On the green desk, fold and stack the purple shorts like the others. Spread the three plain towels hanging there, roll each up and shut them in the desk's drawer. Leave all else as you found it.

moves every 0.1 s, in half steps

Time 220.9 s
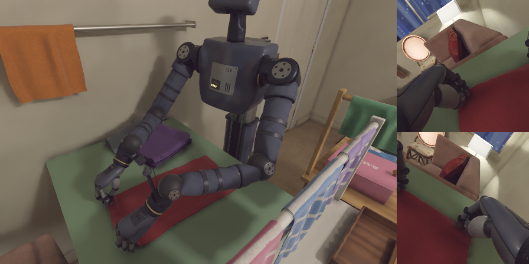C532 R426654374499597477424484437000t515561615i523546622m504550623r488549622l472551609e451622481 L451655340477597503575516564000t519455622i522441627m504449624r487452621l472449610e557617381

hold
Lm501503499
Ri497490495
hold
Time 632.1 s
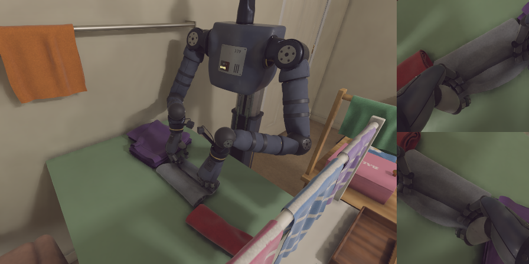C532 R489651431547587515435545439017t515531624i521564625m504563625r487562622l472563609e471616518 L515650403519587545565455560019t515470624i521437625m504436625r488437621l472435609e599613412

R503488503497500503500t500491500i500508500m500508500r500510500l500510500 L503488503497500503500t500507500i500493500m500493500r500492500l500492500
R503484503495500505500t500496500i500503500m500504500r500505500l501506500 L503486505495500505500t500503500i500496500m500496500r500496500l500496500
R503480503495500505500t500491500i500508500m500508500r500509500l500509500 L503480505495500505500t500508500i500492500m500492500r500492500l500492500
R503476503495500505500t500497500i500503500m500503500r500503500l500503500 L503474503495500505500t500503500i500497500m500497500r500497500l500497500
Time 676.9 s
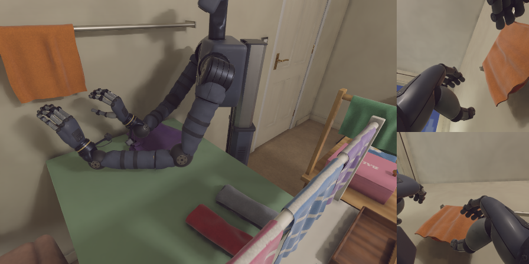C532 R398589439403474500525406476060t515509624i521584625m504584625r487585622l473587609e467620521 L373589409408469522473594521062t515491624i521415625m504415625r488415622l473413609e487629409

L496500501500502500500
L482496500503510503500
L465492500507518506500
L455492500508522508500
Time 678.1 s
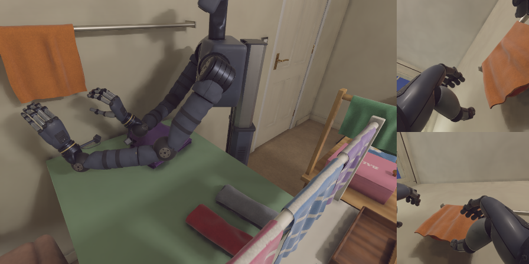C532 R395588442403474500525407475060t515509624i521584625m504584625r487585622l473587609e467620522 L363587409415462536473591532062t515491624i521415625m504415625r488415622l473413609e472620408

R407468573511504505500e460486557
R403458582511504505500e455480562
R432468562507502504500e471484545
R473484529
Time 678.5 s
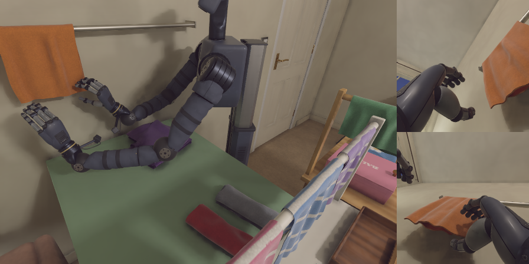C532 R381582453404472500527409468060t515509624i521584625m504584625r487585622l473587609e460618532 L364587409415462536473591533062t515491624i521415625m504415625r488415622l473413609e472620408

R497498505498502500500
hold
hold
hold
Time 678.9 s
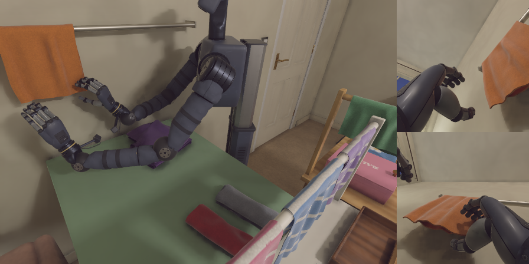C532 R380582454404472501526409469060t515509624i521584625m504584625r487585622l473587609e460617532 L363587410415462536473591532062t515491624i521415625m504415625r488415622l473413609e472620408

hold
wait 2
Re516512493
Re528520484
Re533520481
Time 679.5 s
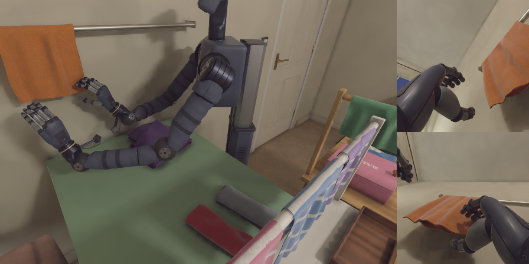C532 R380582454404472501526409469060t515509624i521584625m504584625r487585622l473587609e463620530 L363587410415462536473591532062t515491624i521415625m504415625r488415622l473413609e472620408

Re531518480
hold
hold
hold
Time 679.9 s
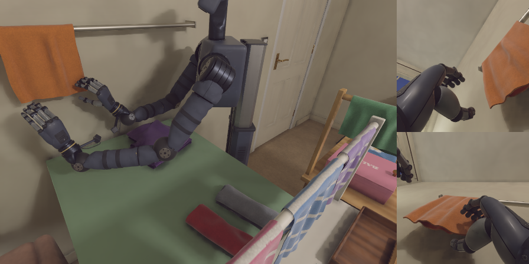C532 R380582454404472501526409469060t515509624i521584625m504584625r487585622l473587609e467622527 L363587410415462536473591532062t515491624i521415625m504415625r488415622l473413609e472620408

hold
hold
R500500502 L500500502
R499500506 L497500505 B500500502
R498500510 L495500511500502500500 B500500507
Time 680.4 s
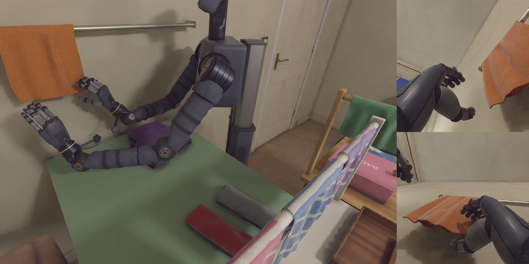C532 R380582454404472501526409469060t515509624i521584625m504584625r487585622l473587609e466622528 L363587410415462536473591532062t515491624i521415625m504415625r488415622l473413609e472620408

R497500512500502500500 L495500513 B500500512
R497500512 L494500515500502500500 B500500516
R498500516500504500500 L492500519500504500500 B500500518
R497500522500506500500 L488498524500506500500 B500500518
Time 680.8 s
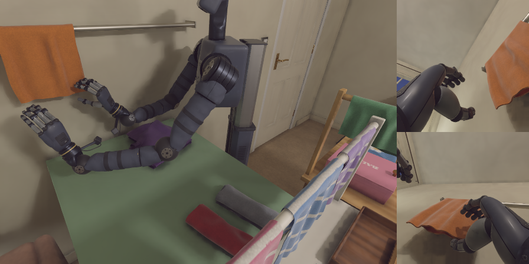C532 R381582450404472498527409469060t515509624i521584625m504584625r487585622l473587609e465623527 L365587405414462534472591532062t515491624i521415625m504415625r488415622l473413609e474619407

R494500527500506500500e510506510 L485498529500506500500 B500500516
R491500529500504500500e508506512 L485500531500504500500 B500500513
R494500527500504500500 L487500530500504500500 B500500508
R495500523500504500500 L488500526500504500500
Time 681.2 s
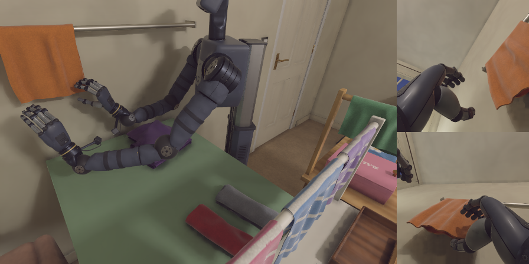C532 R381582451404472499527409469060t515509624i521584625m504584625r487585622l473587609e465624527 L365587406414462534472591532062t515491624i521415625m504415625r488415622l473413609e474617407

R495500521500504500500 L488500524500504500500
R496500516500504500500 L490500518500504500500
R498498510 L495498511
L499500504
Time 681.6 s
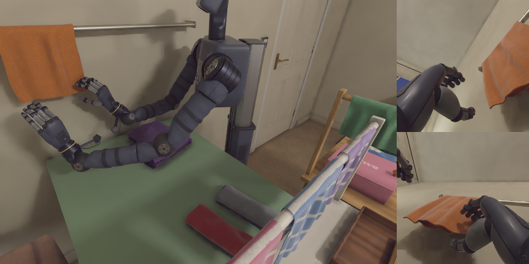C532 R380582454404472501526409469060t515509624i521584625m504584625r487585622l473587609e465625529 L363587410415461536473591533062t515491624i521415625m504415625r488415622l473413609e472616409

hold
hold
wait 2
Re512506491
Re522510483
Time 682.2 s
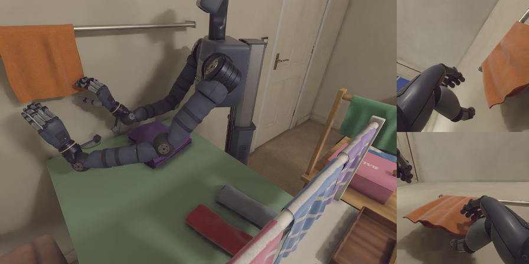C532 R380582454404472501526409469060t515509624i521584625m504584625r487585622l473587609e466625528 L363587410415462536473591533062t515491624i521415625m504415625r488415622l473413609e471616409

Re520508484
hold
hold
hold
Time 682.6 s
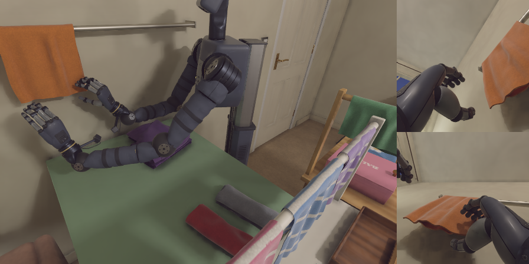C532 R380582454404472501526409469060t515509624i521584625m504584625r487585622l473587609e469626526 L363587410415461536473591533062t515491624i521415625m504415625r488415622l473413609e471616409

hold
R502496500t500497500i500504500m500504500r500504500l500503500 L491494510t500503500i500497500m500497500r500497500l500497500
R504494499t500496500l500501500e494498507 L485488521500498498500t500504500i500496500r500496500l501499500
R504494501t500494500i500506500m500506500r500506500l500505499e490496510 L482486527500496498500t500505500i500495500m500495500r500494500l500498499
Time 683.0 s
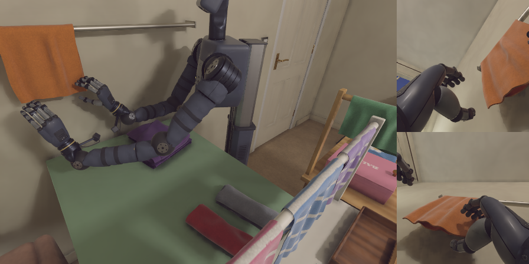C532 R381582454404472501526409469065t515507624i521587626m504587625r487588622l473589609e468626526 L362586412415462535473591533066t515493624i521412625m504412625r488412622l473410609e470615410

R504494501502500502500t500496500m500503500r500503500e491496510 L482488527m500497500r500497500l500497499
R504494501t500495500i500505500m500505500r500505500l500506498e492496508 L483488523500496500500t500505500i500495500m500495500r500495500l500495498
R502494500t500496500m500504500e490496508 L483488521500496498500t500503500i500498500m500497500r500498500l500498500
R502492500t500494500i500505500m500506500r500506500l500504498e490496508 L483488521502496498500t500506500i500495500m500494500r500494500l500495498
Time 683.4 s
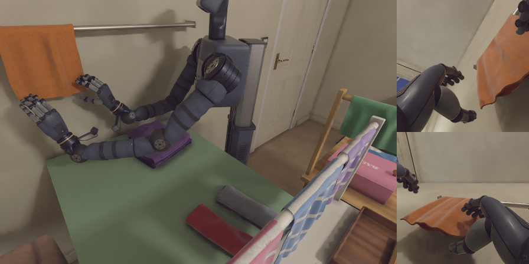C532 R381580454404471500527409468077t515501624i521593626m504593625r487593622l473595607e466625528 L357583417413463533473591532076t515499624i521407625m504407625r488407622l473407608e467614414

R502492500e490496508 L483486521t500503500i500497500m500497500r500497500l500497499
R500492502t500496500i500504500m500504500r500504500l499504498 L485488521t500505500i500495500m500495500r500495500l500495498
R498494502502500500500t500496500i500504500m500504500r501504500l499506498 L485488519m500497500
R498494502 L485488519t500504500i500496500m500496500r500496500l499497498
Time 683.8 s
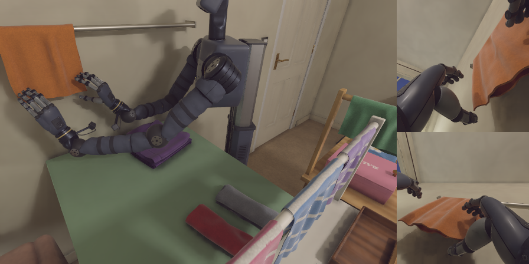C532 R381579454404471500527409468088t515495624i521599626m504598625r487599622l473597606e465624530 L354580422413462531473591533087t515504624i521402625m504402625r488402622l473402606e464611417

R499492504t500497500i500503500m500503500r500503500l500504498 L485488519t500503500m500497500r500497500
R497492505l500502499 L486488517t500503500i500497500m500497500r500497500l500497499
R494492507t500498500i500502500m500503500r500503500l500502499 L486488517t500503500i500497500m500497500r500497500l500495498
R494492507 L486488517r500497500
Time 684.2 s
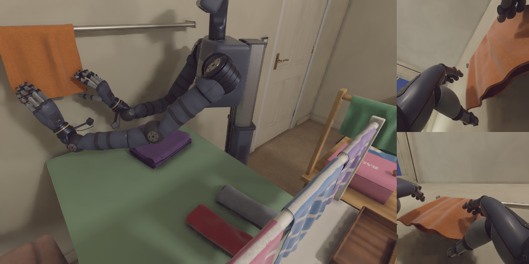C532 R380577455404471500527409467095t515492624i522602625m504602626r487602622l472601604e464624530 L350578426413462532473590533096t515508624i521397625m504398625r488398622l472399604e461608420

R494494507 L486488515
R497496505 L492494508
hold
hold
